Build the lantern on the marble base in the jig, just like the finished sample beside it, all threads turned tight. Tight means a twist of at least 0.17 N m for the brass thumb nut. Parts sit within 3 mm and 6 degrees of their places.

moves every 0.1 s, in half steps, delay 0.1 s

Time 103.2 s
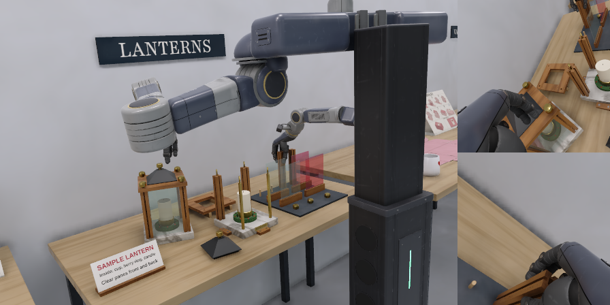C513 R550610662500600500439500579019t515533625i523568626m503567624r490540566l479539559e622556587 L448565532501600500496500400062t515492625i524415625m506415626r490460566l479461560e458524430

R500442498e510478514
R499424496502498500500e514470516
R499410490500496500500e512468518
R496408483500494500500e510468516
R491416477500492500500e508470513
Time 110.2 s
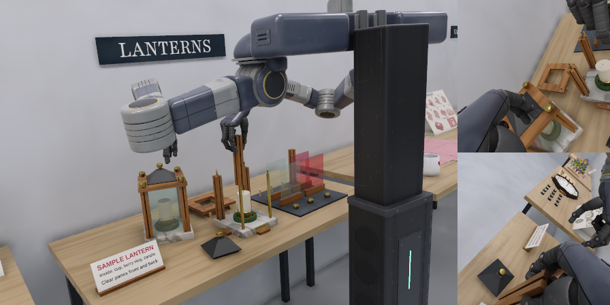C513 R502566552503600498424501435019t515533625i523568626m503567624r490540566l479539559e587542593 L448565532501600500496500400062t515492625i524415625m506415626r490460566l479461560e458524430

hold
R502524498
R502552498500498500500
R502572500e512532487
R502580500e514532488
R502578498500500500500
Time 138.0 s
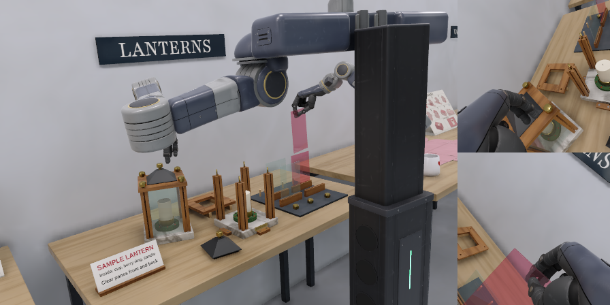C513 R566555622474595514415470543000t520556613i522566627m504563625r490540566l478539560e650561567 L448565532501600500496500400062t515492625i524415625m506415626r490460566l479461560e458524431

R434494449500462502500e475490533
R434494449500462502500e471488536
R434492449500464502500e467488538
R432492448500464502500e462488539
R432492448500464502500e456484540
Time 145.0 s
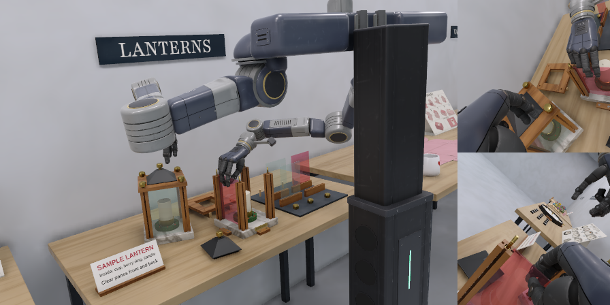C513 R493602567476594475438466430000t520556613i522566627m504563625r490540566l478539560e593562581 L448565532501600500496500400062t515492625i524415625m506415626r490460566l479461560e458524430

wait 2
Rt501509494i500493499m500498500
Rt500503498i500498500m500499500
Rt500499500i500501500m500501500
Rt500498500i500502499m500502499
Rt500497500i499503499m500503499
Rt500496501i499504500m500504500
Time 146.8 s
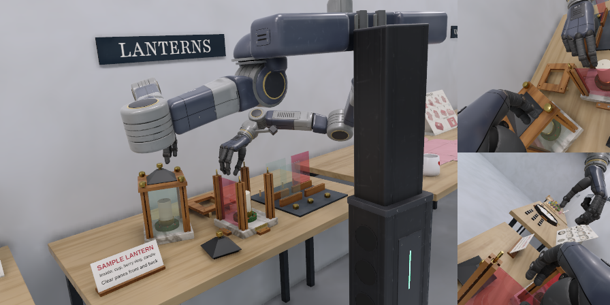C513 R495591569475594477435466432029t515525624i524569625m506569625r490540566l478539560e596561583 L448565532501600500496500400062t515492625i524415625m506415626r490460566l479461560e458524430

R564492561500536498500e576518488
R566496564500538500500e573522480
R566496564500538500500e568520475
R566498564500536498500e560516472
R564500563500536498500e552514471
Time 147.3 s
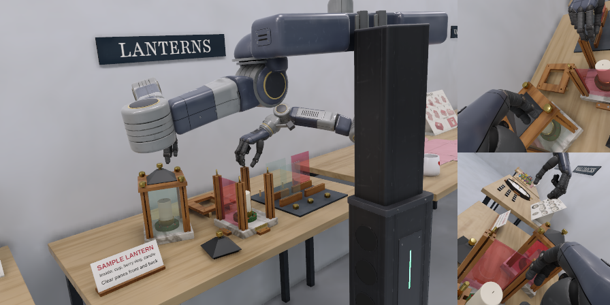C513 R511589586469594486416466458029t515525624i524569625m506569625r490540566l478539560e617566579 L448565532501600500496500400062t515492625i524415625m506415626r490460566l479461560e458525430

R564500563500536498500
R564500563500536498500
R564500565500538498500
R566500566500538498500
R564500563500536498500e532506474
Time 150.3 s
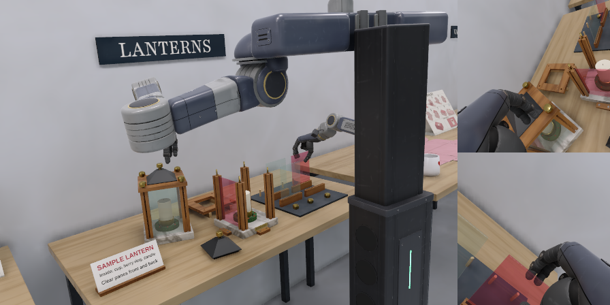C513 R571607652480596522434471569029t515525624i524569625m506569625r490540566l478539560e636576557 L448565532501600500496500400062t515492625i524415625m506415626r490460566l479461560e458524431

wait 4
R500498498
hold
R500500498
R500500498
hold
Rt500504501i498497500m498496500
Rt502515497m498496501
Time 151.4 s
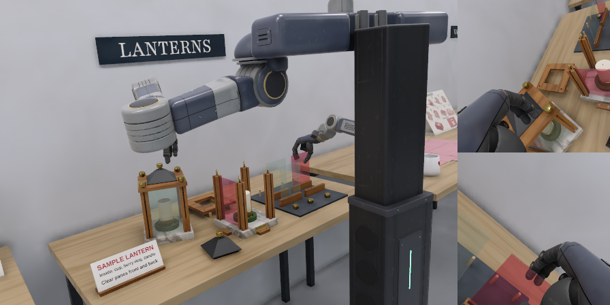C513 R571608652480596522434471569029t515525624i524569625m506569625r490540566l478539560e635576557 L448565532501600500496500400062t515492625i524415625m506415626r490460566l479461560e458524431

Rt502518495i498497501m498496501
Rt503517494i499497500m499495500
Rt503516492i500496500m500495499
Rt503516491i500495499
Rt503515491
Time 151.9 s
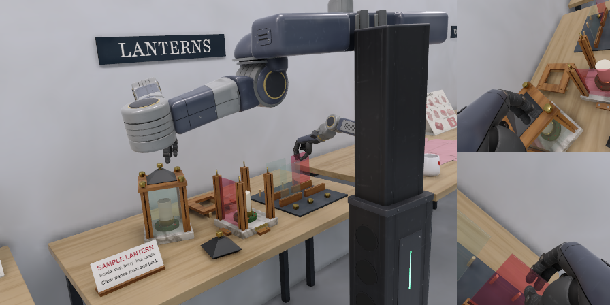C513 R571608652480596522434471569001t518547618i521564626m504562626r490540566l478539560e635576557 L448565532501600500496500400062t515492625i524415625m506415626r490460566l479461560e458524431

Rt502515490i499497500
Rt502514490i499496500m500498499
Rm500497499
Ri500493498m500496498
Rm500494498
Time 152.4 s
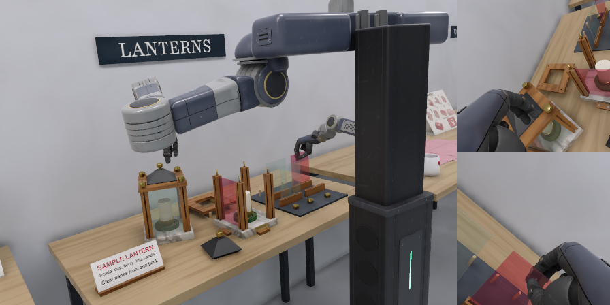C513 R571608652480596521434471569000t520554614i521564626m504562626r490540566l478539560e636576556 L448565532501600500496500400062t515492625i524415625m506415626r490460566l479461560e458524431

Ri500493498
R500490500
R500476500
R500460500
R500446498
R503434496e517480523
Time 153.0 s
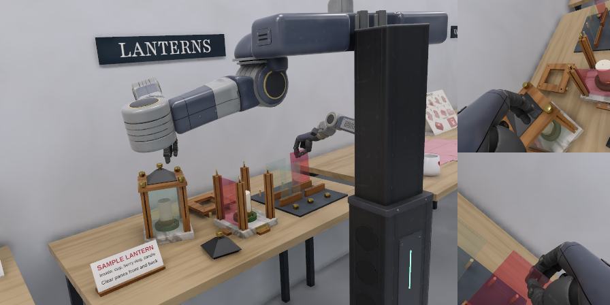C513 R571604653480596522434470569000t520554613i521563626m504562626r490540566l478539560e636576557 L448565532501600500496500400062t515492625i524415625m506415626r490460566l479461560e458524431

R502412498
R502400498m501500500
R500398498
R499404494500496500500m501499499
R494414487500492500500m500497498e517460539
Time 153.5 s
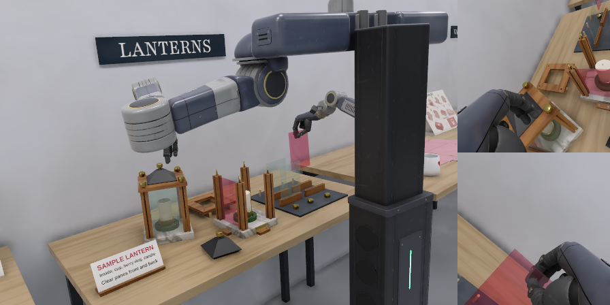C513 R571580652480596522434471569000t520554613i521564626m504562626r490540566l478539560e640569565 L448565532501600500496500400062t515492625i524415625m506415626r490460566l479461560e458524431

R488426482500488502500m499495498
R483438475500484502500m499494498
R480448471500478500500
R478460469500476500500
R474470466500476500500
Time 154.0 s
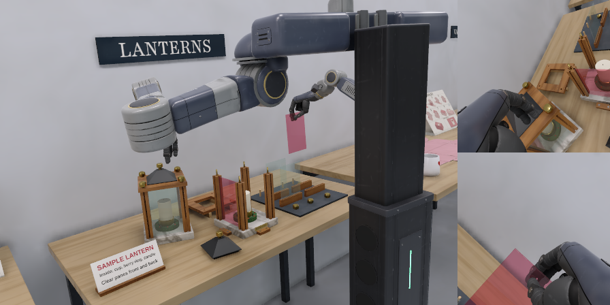C513 R567561647477596519426470560000t520554613i521564626m503561625r490540566l478539560e643560574 L448565532501600500496500400062t515492625i524415625m506415626r490460566l479461560e458524431

R473476464500472502500
R471480460502470502500
R470486457502468502500e496488514
R466488455500466500500
R464492453500466500500
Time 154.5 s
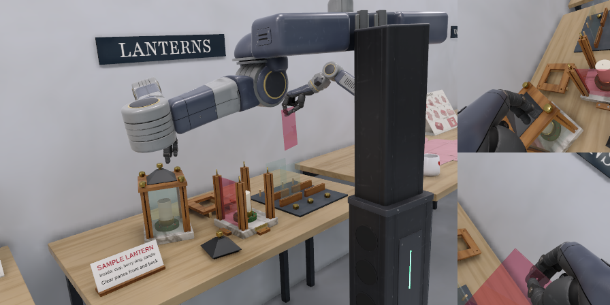C513 R558555637472595513412469537000t520554613i521564626m503561625r490540566l478539560e642557577 L448565532501600500496500400062t515492625i524415625m506415626r490460566l479461560e458524431

R462492452500464502500
R462494452500464502500
R464492453500464502500
R464492453500464502500
R464492453500464502500
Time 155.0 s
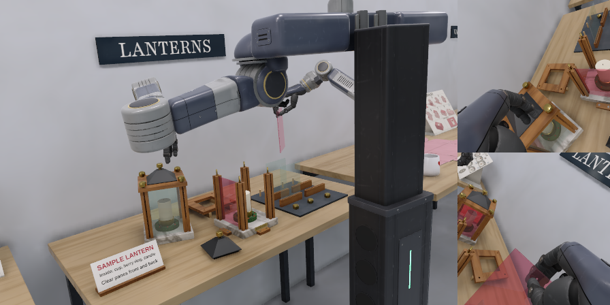C513 R548554623469595502405469506000t520554613i521564626m503561625r490540566l478539560e637555582 L448565532501600500496500400062t515492625i524415625m506415626r490460566l479461560e458524431

R464492453500464500500e475484523
R464492453500466500500e473482522
R462492452500464502500e467486522
R462494452500464502500
R462492452500464502500
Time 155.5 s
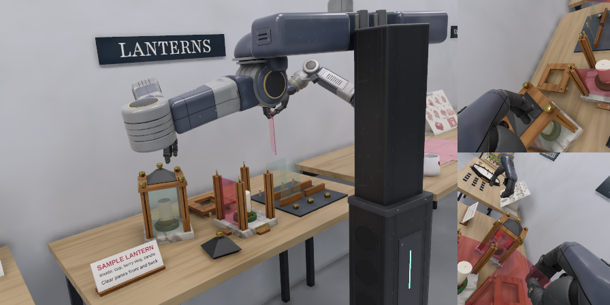C513 R537552610469595492409468473000t520554613i521564626m503561625r490540566l478539560e629552588 L448565532501600500496500400062t515492625i524415625m506415626r490460566l479461560e458524430

R462492452500464502500
R464494453500466502500
R464494453498466502500
R462496452498464500500
R464500455500466500500e447478515
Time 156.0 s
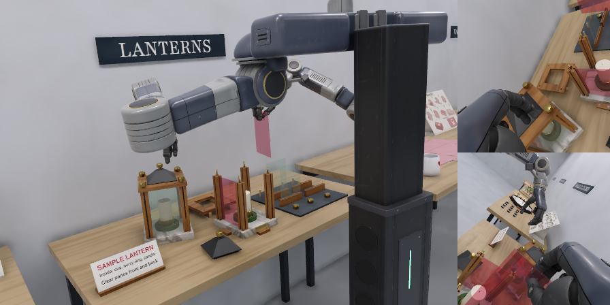C513 R526551597473594481424467445000t520554613i521564626m503561625r490540566l478539560e617548593 L448565532501600500496500400062t515492625i524415625m506415626r490460566l479461560e458524430

R466504457500468502500e452482512
R474510466500474502500
R487518480500486500500
R497526492500494500500
R503534496
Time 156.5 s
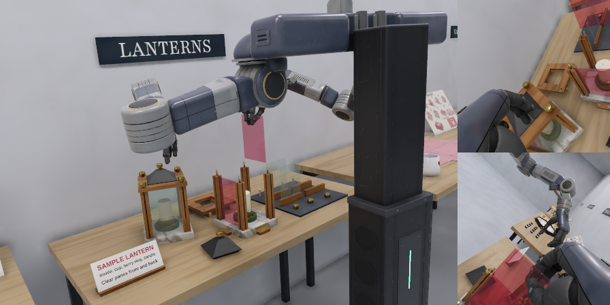C513 R518553587479594474441467427000t520554613i521564626m503561625r490540566l478539560e605545595 L448565532501600500496500400062t515492625i524415625m506415626r490460566l479461560e458524430

R504530499
hold
hold
hold
R506500497500504502500
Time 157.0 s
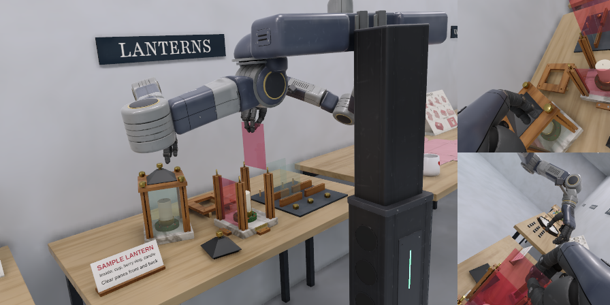C513 R518559587479594474441466426000t520554613i521564626m503561625r490540566l478539560e606548593 L448565532501600500496500400062t515492625i524415625m506415626r490460566l479461560e458524430

R510502497497506504500
R508502497
hold
hold
hold
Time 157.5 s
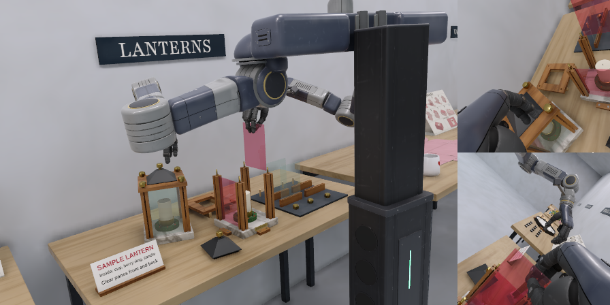C513 R518560586476594474440465428000t520554613i521564626m503561625r490540566l478539560e607550592 L448565532501600500496500400062t515492625i524415625m506415626r490460566l479461560e458524430

hold
R504498499
R506500499
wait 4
R502500500
R500504500
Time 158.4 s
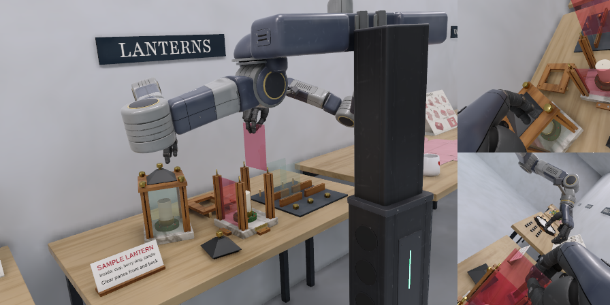C513 R519560586477594474440465428000t520554613i521564626m503561625r490540566l478539560e608551592 L448565532501600500496500400062t515492625i524415625m506415626r490460566l479461560e458524430

R502506498
R502508498
R504508499
R504508499
R502508498
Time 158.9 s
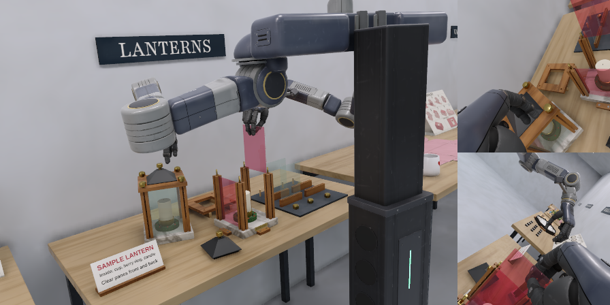C513 R518562587477594474440465428000t520554613i521564626m503561625r490540566l478539560e608552591 L448565532501600500496500400062t515492625i524415625m506415626r490460566l479461560e458524430

R502508498
R502506498
R504504501
hold
hold
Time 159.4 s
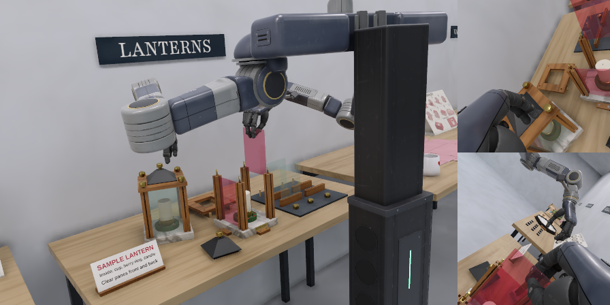C513 R518565587477594474440465428000t520554613i521564626m503561625r490540566l478539560e608553591 L448565532501600500496500400062t515492625i524415625m506415626r490460566l479461560e458524430

hold
R502524498e505504497
R502552498
R502568498
R502574498
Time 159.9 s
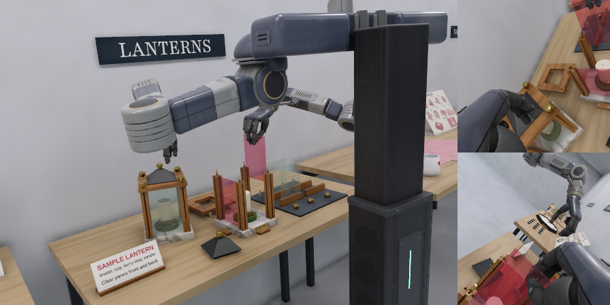C513 R518572587477594474440465428000t520554613i521564626m503561625r490540566l478539560e609555589 L448565532501600500496500400062t515492625i524415625m506415626r490460566l479461560e458524430

R502574498
R504570501
R504562499e502514488
R502556498
R502548500502502500500
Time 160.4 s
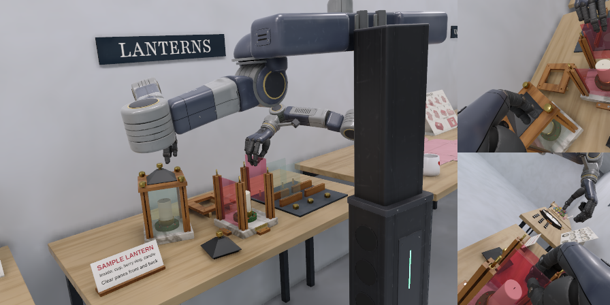C513 R518592586477594473440465428000t520554613i521564626m503561625r490540566l478539560e609562584 L448565532501600500496500400062t515492625i524415625m506415626r490460566l479461560e458524430

R504542501
R504534501
R504528501
R504522501
R504516501
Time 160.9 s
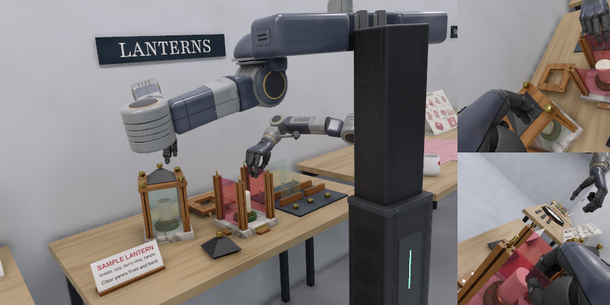C513 R518603587476594474439465429000t520554613i521564626m503561625r490540566l478539560e608565581 L448565532501600500496500400062t515492625i524415625m506415626r490460566l479461560e458524430

hold
R504500499
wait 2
Rt501506496i500496499m501500500
Rt501500500i500499500m500499500
Rt500498500i500501500m500501500
Rt500497501i500502500m499502500
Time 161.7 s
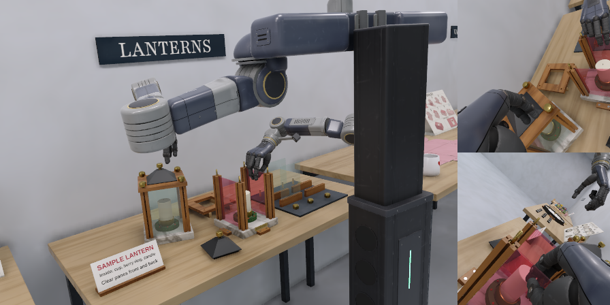C513 R518604587476594474439465429000t521553613i521566627m504562626r490540566l478539560e608565581 L448565532501600500496500400062t515492625i524415625m506415626r490460566l479461560e458524430

Rt500497501i499504500m499504500
Rt498489505i500506500m500507500
Rt497482508i502503499m502505500
R502496498t496481508i502500499
R502484498t497485505i502499499m502500500
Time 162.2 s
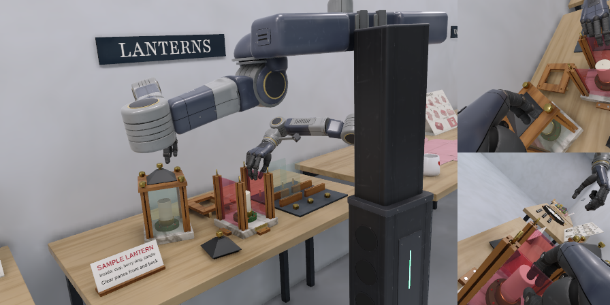C513 R519604587476594474439465429017t518538620i522571626m504569626r490540566l478539560e608565581 L448565532501600500496500400062t515492625i524415625m506415626r490460566l479461560e458524430

R502466500t498491503i501499500
R502450500t499494502m501500500e504482517
R504442501t499497501
R510454503500508500500
R515472506500518500500t500499500
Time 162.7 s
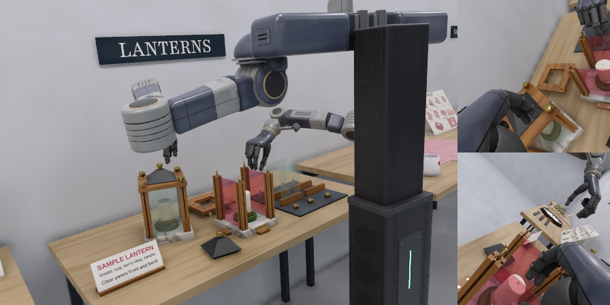C513 R519593587476594475439465429029t515525625i523570626m506569626r490540566l478539560e609562583 L448565532501600500496500400062t515492625i524415625m506415626r490460566l479461560e458524430

R523486511500526498500
R528492516500530498500
R530494516500534500500
R530496516500536500500
R530496516500536498500e539522465
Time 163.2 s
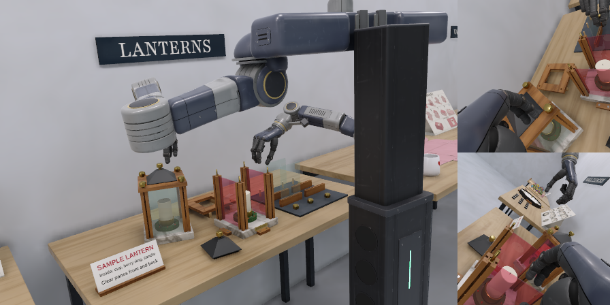C513 R525590591471594482421466449030t515524625i523570626m506569626r490540566l478539560e619567577 L448565532501600500496500400062t515492625i524415625m506415626r490460566l479461560e458524430

R530498518500536498500e537520465
R530498518502536500500
R528498516500536500500
R528500516500536498500
R530500516500534498500
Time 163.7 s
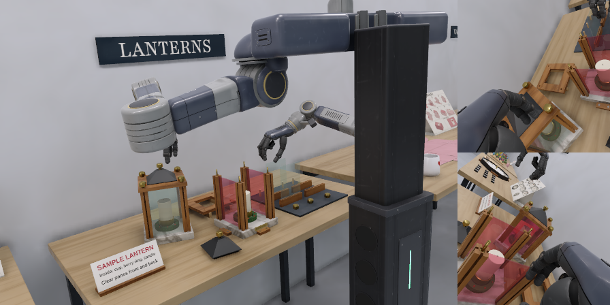C513 R532589597468594493408467479030t515524625i523570626m506569626r490540566l478539560e628574565 L448565532501600500496500400062t515492625i524415625m506415626r490460566l479461560e458524431

R530500518500534498500
R528500518500536498500
R528500518500536498500
R528502516500536498500e497518451
R528502516500536500500e493516451
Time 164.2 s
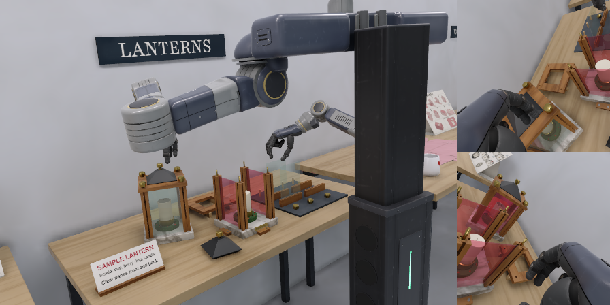C513 R540590603469595504406469511030t515524625i523570626m506569626r490540566l478539560e630580552 L448565532501600500496500400062t515492625i524415625m506415626r490460566l479461560e458524431

R528502518500536500500
R528502518500536498500
R528502516500536498500
R528504516500536498500
R528504518500536498500
